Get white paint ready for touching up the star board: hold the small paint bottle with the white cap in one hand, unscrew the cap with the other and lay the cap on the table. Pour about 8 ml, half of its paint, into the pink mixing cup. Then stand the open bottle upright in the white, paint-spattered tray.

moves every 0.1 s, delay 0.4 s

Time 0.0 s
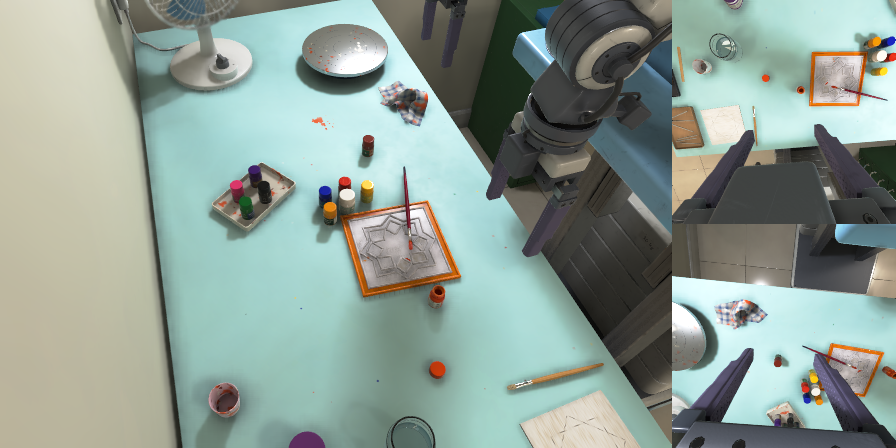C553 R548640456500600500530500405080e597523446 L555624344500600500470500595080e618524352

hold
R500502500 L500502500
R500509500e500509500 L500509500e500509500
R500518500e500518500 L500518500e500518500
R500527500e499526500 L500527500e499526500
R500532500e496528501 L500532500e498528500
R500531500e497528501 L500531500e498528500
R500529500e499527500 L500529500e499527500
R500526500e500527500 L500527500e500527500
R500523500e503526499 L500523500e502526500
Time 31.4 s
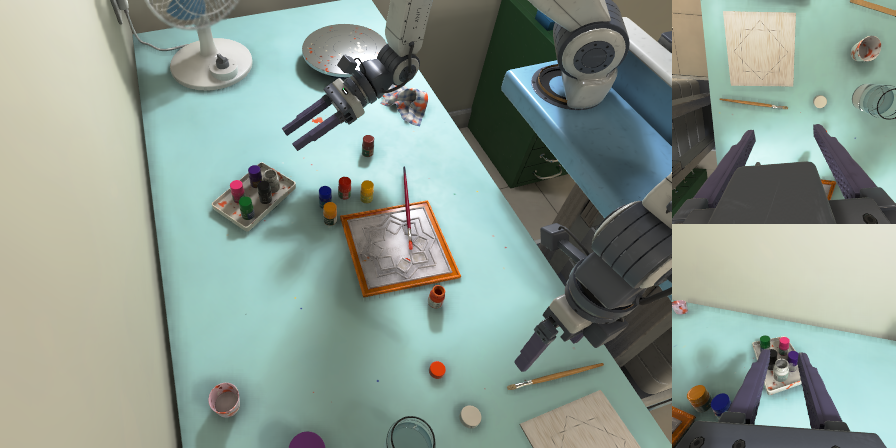C553 R479668429418538457453500588039e547572454 L573661317499600500411500455078e617545343

hold
hold
hold
hold
hold
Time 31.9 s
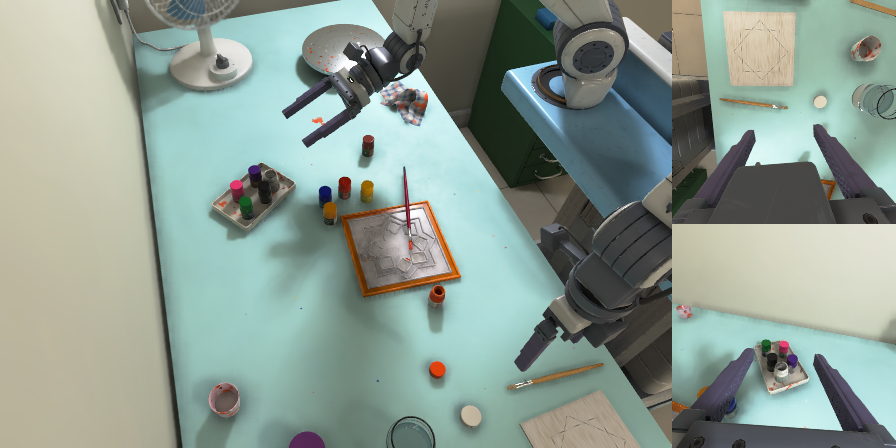C553 R481664430418538457453500588080e550569454 L573661317499600500411500455078e617545343

hold
hold
hold
hold
hold
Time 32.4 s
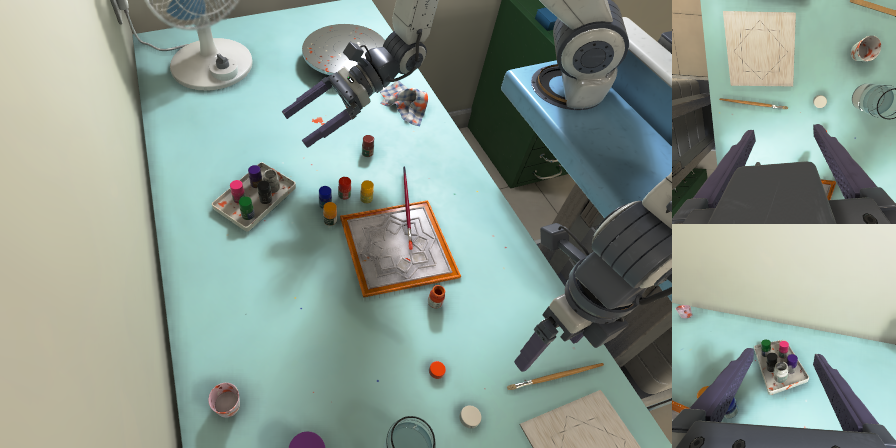C553 R481664430418538457453500588080e550569454 L573661317499600500411499455078e617545343

hold
hold
hold
hold
hold
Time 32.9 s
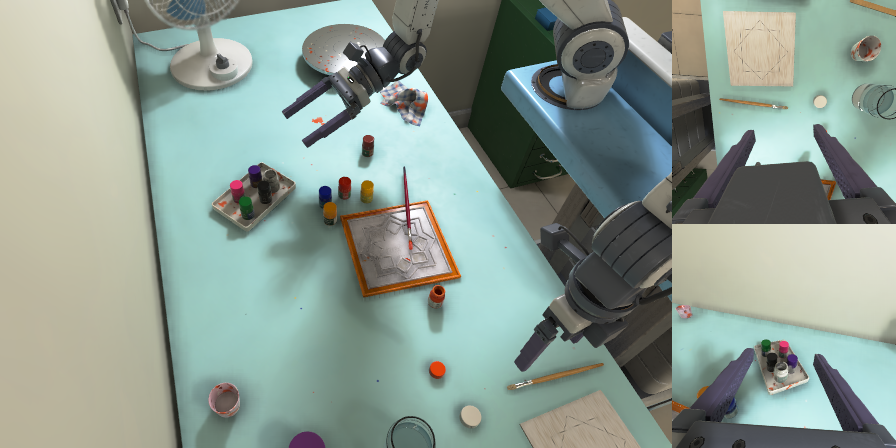C553 R481664430418538457453500588080e550569454 L573661317499600500411499455078e617545343

hold
hold
hold
hold
hold
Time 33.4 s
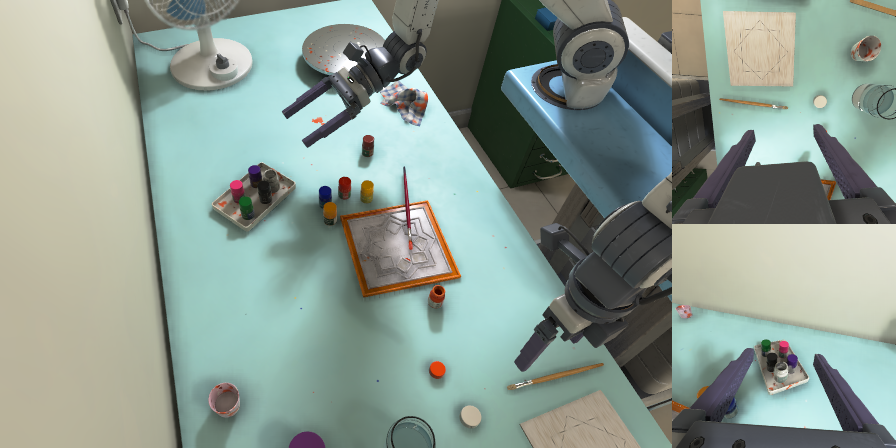C553 R481664430418538457453500588080e550569454 L573661317499600500411499455078e617545343

done
